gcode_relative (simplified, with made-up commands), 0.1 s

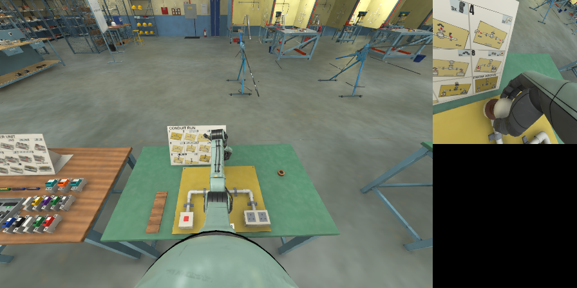R 725 -23 124, -22 25 -94, 65 -69 -33, 48, tips 20 20 149, 30 86 149, 8 90 150, -13 52 67. Base. Head 0 45. Camera 112 -1 891, 71 0 -71, 0 -100 0

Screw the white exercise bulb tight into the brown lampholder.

G91 G1 X-0.1 Y-0.7 Z0.0 A0.0 B-0.2 C-8.6 S33.5
